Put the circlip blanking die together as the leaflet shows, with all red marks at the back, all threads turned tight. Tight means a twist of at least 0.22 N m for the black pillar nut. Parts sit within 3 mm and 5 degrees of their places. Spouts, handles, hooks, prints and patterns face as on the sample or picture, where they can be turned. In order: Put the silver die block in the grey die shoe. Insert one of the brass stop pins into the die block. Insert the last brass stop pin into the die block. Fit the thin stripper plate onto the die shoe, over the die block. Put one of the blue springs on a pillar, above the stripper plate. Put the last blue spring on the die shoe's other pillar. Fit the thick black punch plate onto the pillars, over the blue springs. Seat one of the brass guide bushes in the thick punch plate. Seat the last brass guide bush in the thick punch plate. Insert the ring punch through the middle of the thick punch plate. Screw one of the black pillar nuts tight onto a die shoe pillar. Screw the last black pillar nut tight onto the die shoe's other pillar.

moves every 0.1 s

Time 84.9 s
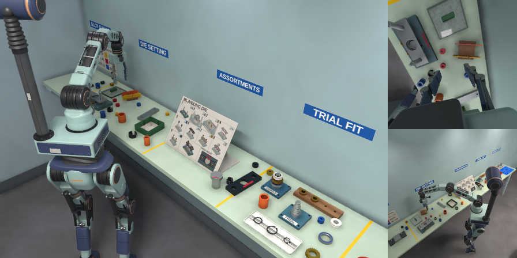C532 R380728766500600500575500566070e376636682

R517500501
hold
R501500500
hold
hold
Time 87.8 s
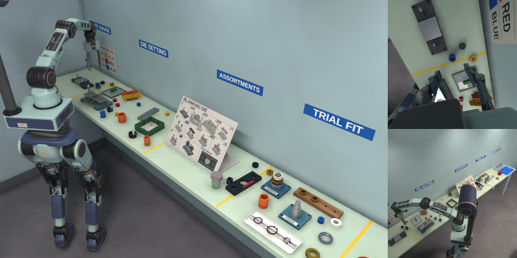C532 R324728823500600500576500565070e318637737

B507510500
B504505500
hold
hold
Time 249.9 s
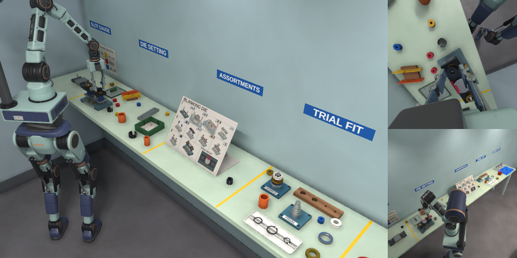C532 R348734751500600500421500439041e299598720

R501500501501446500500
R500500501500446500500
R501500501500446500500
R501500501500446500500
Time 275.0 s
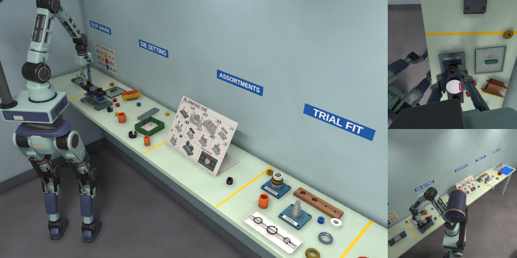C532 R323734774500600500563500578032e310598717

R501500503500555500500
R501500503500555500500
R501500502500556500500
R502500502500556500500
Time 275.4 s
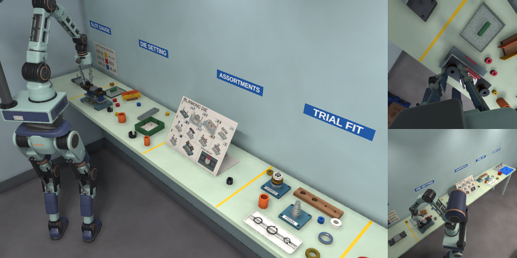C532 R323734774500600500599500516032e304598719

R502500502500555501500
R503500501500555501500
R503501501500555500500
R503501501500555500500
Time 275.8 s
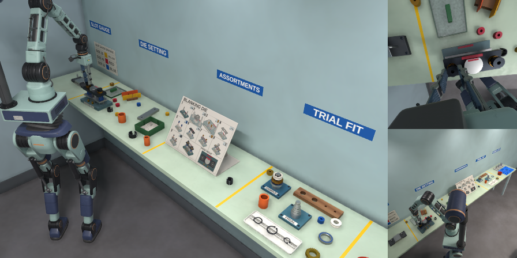C532 R323733774500600499572500431032e298598722

R503501500500555500500
R502501500500556500500
R502501499500556500500
R502501499500554500500
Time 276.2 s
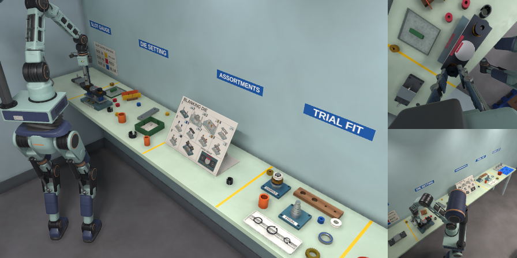C532 R324733774500600500498500400032e292599723

R502501499500555500500
R501501498500556500500
R501501498500555500500
R500501498499555500500
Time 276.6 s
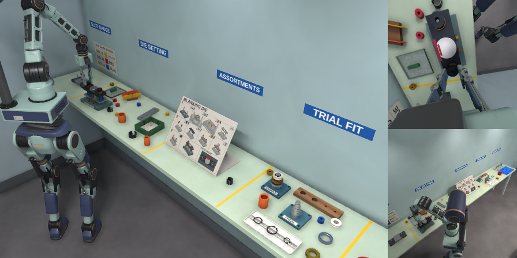C532 R324733774500600500432500426032e286601725

R500501498499556500500
R499501498499555500500e478509508
R499501499499553500500
R499501499499545500500
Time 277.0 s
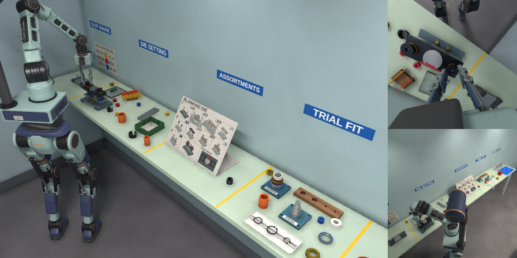C532 R324733774500600501400500508032e277604728

R499501499499533501500
R499501499499518501500
hold
R499501499499501501500
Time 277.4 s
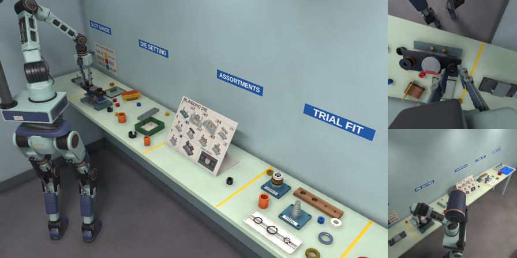C532 R323733774501600501405500530032e274606729

hold
hold
R500501499499485501510
R500501499499469501509
R501500500500456500500
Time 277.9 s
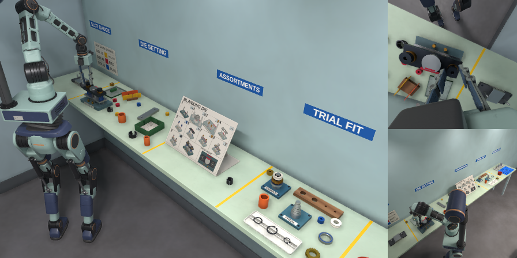C532 R323734773500600499400500509042e276605729

R502499500501448500500
R501499500501445500500
R502500501500445500500
R501500501500446500500
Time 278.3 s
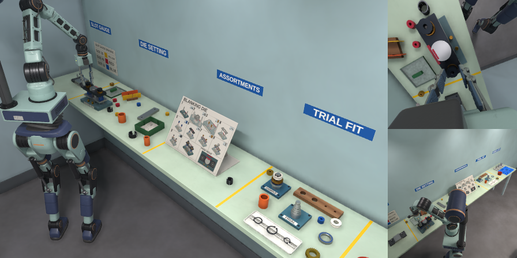C532 R324734773500600500424500436041e284601726

R501500502500445500500
R501499501500445500500
R501499501500445500500
R500500501501444500500
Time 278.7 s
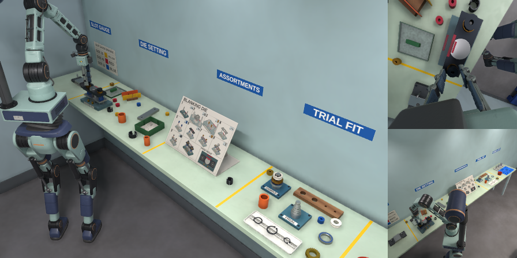C532 R324734774500600500496500400041e291600724

R500500501501445501500
R500500501500445500500
R500500501500446500500
R499500501500445500500
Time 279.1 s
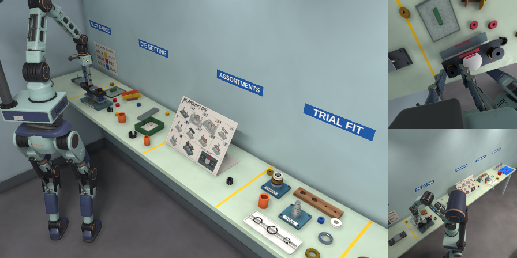C532 R324734774500600500570500429041e298599722

R499500501500444500500
R499500501500445500500
R499500501500445500500
R499500500501446500500
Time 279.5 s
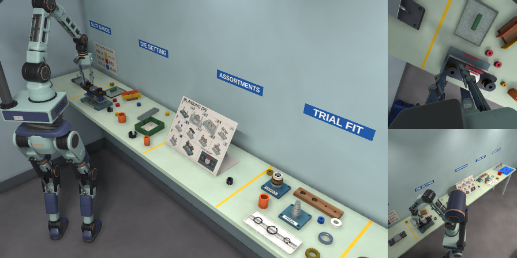C532 R323734775500600500600500504041e303598720

R499500500501445500500
R499500500500444500500
R499500500500445499500
R499500499500446500500
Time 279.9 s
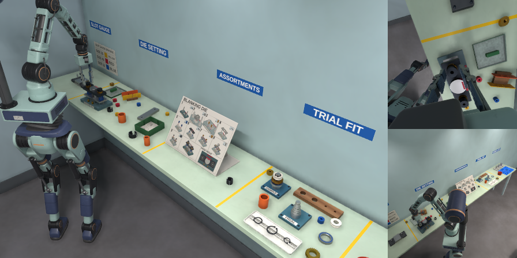C532 R323734775500600500564500577041e309598718

R499500499500446500500
R500500499500445500500
R500500499500445500500
R500500498500444500500
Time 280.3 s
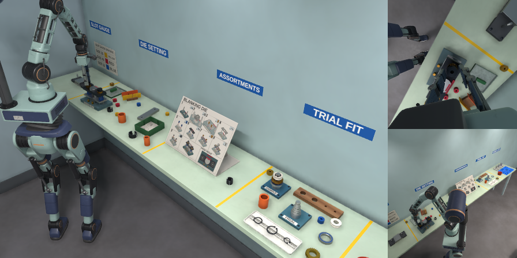C532 R323734774500600500498500600041e315599716

R500500498500445500500
R500500499500446500500
R500500499501447500500
R501500500501455500500
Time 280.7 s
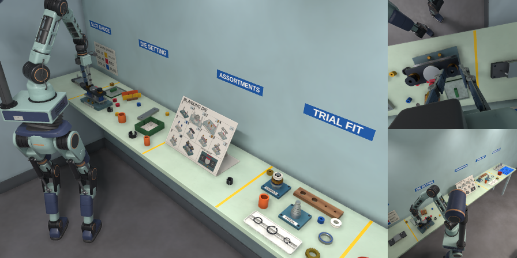C532 R322734774500600500425500567041e321600713

R501501499500466500500
R500501500500482500500
R500500500500494500500
hold
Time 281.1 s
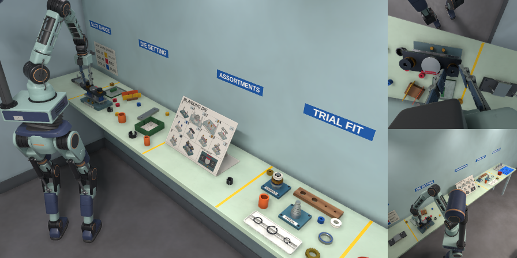C532 R323734773500600500405500530041e324601713

hold
R500500500500515500460
R499500500500531500500
R499500501500544500500
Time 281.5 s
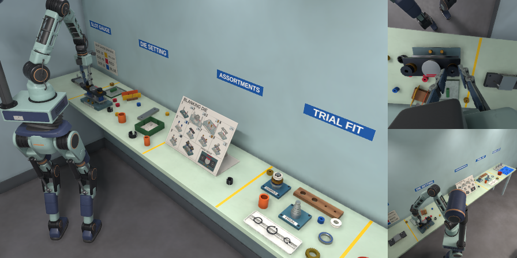C532 R323734773500600500414500551032e322600713

R499500501500551500500
R499500501500555501500
R500500502500555501500
R500500502500556500500
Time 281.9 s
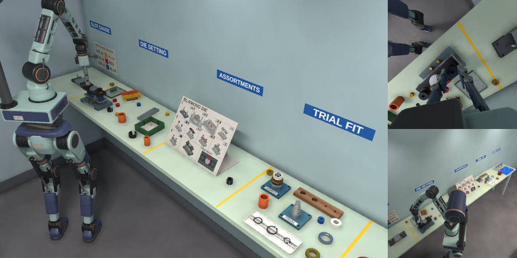C532 R323734774500600500476500597031e316599715

R500500502500555500500
R500500502500554500500
R501500502500555500500
R501500502500556500500
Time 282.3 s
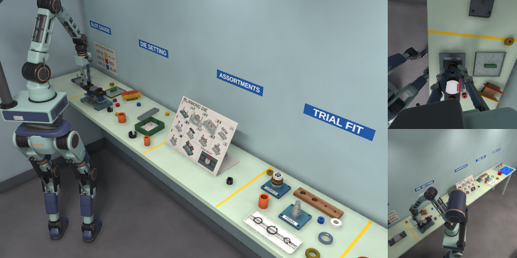C532 R323734774500600500545500589031e310598717

R501500502500556500500
R502500502500555501500
R502500501500554501500
R502500501500555501500
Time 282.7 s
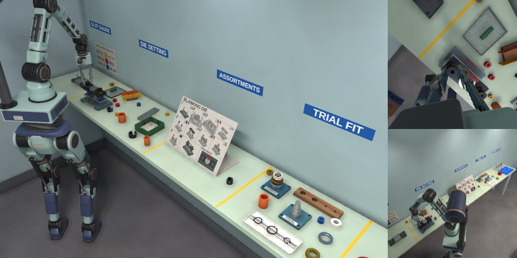C532 R323734774500600500599500517031e304598719

R502500501500555501500e484501506
R502500501500555501500
R502500500500556501500
R502500500500556501500
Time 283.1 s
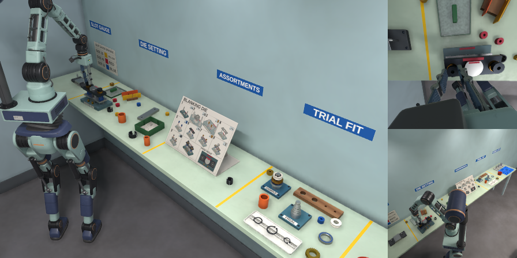C532 R323734774501600500579500439031e297599722

R502500500500556501500
R502500499500555501500
R501500499500555501500
R501500499500556500500
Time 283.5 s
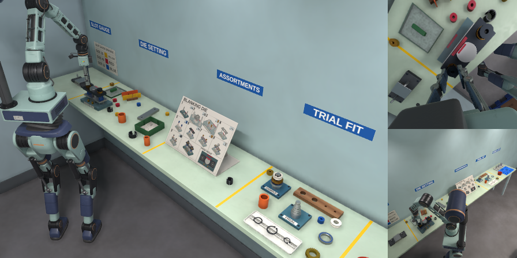C532 R324734774500600499507499400031e292600724

R501501499500554500500
R500501499500555500500
R500501499500556500500
R500501499500555500500
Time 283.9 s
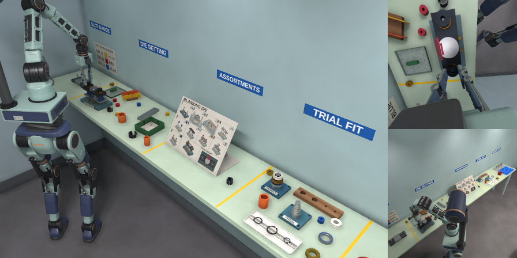C532 R324734774499600500432500427031e285601726

R499501499499555500500
R499501499499555500500
R499501500499553500500
R499501500499544500500
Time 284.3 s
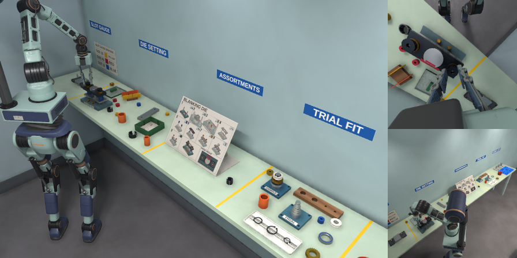C532 R324734774500600501400500499031e277604728

R499501500499534500500
R499501500499519501500
hold
hold
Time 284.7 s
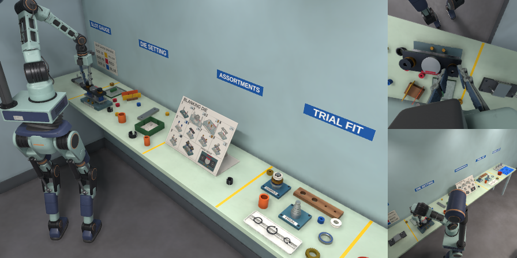C532 R323734774500600500405500531031e274606730

R500501500499485501510
R500501500499469500509
R501500500500456500500
R501499500501449501500
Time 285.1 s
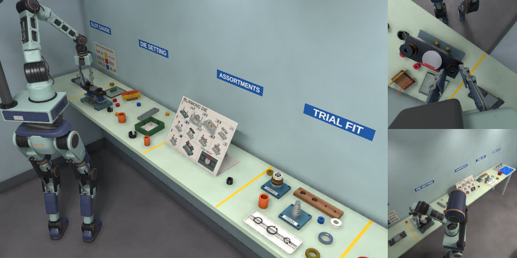C532 R323734774501600500400501491041e278604729

R502499500500446501500
R502500500500444500500
R501500500501445500500
R501500501501445500500
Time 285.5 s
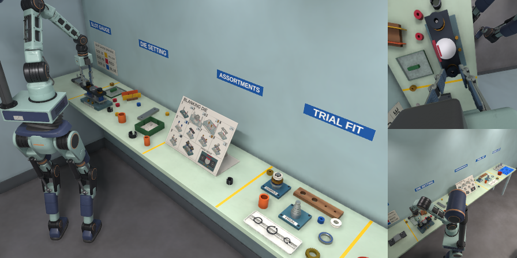C532 R324734774500600500439500421040e286601726

R501500501500445500500
R500500501500446500500
R500499501500445500500
R500499501500445500500
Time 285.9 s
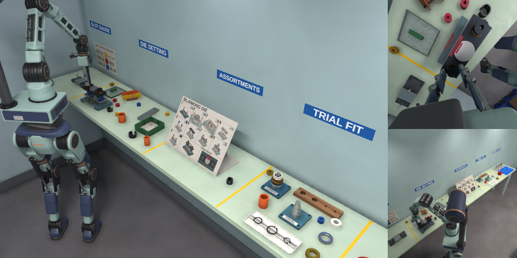C532 R324734774500600500506500400040e293599723

R500500502500445500500
R500500501501445500500
R500500501501445500500
R499500500500445500500
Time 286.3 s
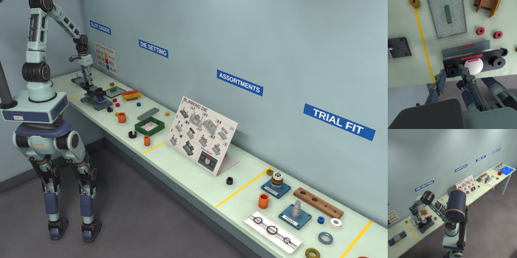C532 R324734774500600500584500445040e299599721

R499500501500445500500
R499500501500445500500
R499500500500446500500
R499500500500445500500
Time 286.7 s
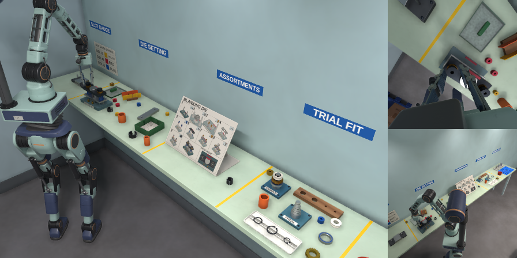C532 R323734775500600500597500524040e305598720

R499500500500444500500
R499500500500445500500
R499500499500446500500
R499500499501445500500
